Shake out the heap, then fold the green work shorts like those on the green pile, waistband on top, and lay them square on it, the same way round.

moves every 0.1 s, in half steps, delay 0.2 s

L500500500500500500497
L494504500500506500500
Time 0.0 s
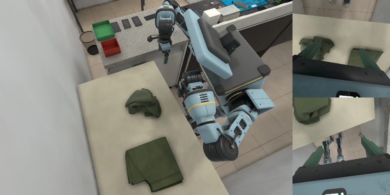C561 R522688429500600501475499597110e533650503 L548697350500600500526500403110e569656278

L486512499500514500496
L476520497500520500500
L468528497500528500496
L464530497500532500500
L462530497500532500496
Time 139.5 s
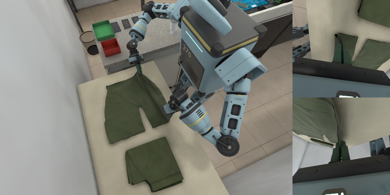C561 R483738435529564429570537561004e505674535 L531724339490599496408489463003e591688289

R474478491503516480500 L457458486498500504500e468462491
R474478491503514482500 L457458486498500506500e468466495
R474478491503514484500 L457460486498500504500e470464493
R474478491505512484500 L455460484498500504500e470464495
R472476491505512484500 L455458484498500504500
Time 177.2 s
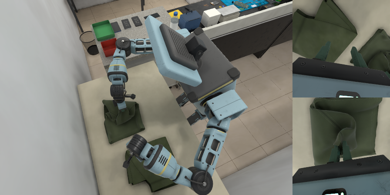C561 R454737357498600491537493407010e459674437 L481724281491600496432497573060e553691250

R484510541 L453500516496532502500
R485510537 L455500516496528502500
R487510533 L460500514496524502500
R489508524 L470500511496518502500
R493504518 L478500507498512502500
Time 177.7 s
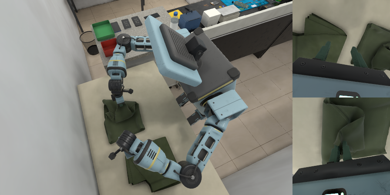C561 R450740368498600492537493407010e459676448 L468724285489599495456499590060e542690257

R496502510 L488500504
L496500500500502500500
hold
hold
hold
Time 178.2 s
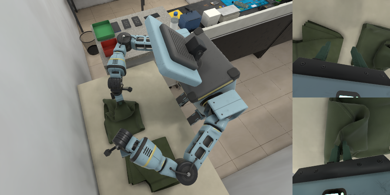C561 R448741371498600492537493407010e460676452 L464724286488599495463500593060e538689259

R500500500500500500540
hold
hold
hold
hold
hold
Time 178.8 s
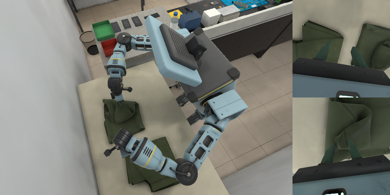C561 R448741371498600492537493407047e460676452 L464724286487599495463500593060e538689259

hold
hold
R500496500
R504480496500500500503
R506462492500500500506
R508444490e502464494
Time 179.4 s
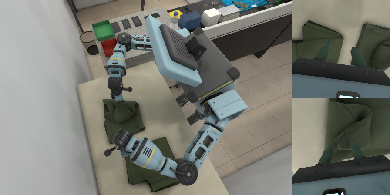C561 R448741371498600492537493407050e460676452 L464724286487599495463500593060e538690259

R510434488500500500503
R510434488
R510444490
R506456492
R504468494
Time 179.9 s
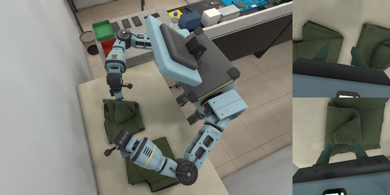C561 R450726368498600491537493407059e460668450 L464724286487599495463500593060e538689259

R502482496
hold
hold
R506502494502478500503 L496500504
R514502487504454502500 L490500508
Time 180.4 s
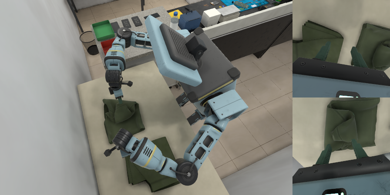C561 R451719367498600492537493407059e460665448 L464724286487599495463500593060e538689259

R517500481504442502500 L486500513
R519498479506436502504 L485500515
R521500479506434502500 L483500515
R521502479506436502500 L481500517500500502503
R521500479506436502500e503492468 L481500519
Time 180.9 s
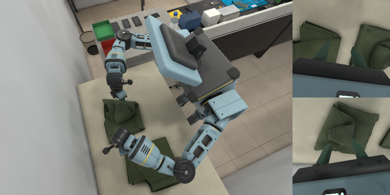C561 R454719364500600494566496425059e460665443 L462724288488599495463500593060e536689261

R521500477504434502500 L479500521500500500500
R521500475502434502500 L477500523
R523506475502434500500 L477504525500500498500
R525506473502434500500 L475506527
R525508471500436500503 L471510531500500498500
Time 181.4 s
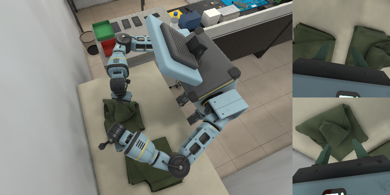C561 R461719357500600499599500485063e461665434 L456724294487599495463500593063e530688267

R527512469500434500500 L469512535
R527516471500434500500 L467514535502500498503
R527518471500434500500 L467518535
R525520471498434502500 L469520535
R523522473498434500500 L473522533
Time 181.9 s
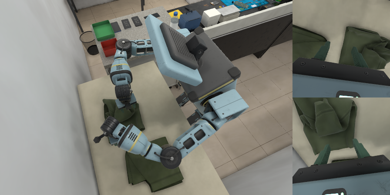C561 R468722349500600501588499547066e461668425 L447727303490599496463500593066e522688276

R521524477500436500500 L477522529500500498500
R519530477500434500500 L479526525
R517538479500434500500 L481530523
R515546481500434500500e505516478 L483536523
R513550481500436500500e505520480 L485540521
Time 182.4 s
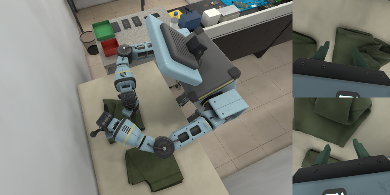C561 R474728342500600500543500590066e463673418 L440733311491599496463500593066e516690286

R513556483500434500500 L487546519
R513560483498436500500 L485544517
R510554488498448502500 L491540514
R508542492500460502500 L494532510
R504522496500478500500 L496516504
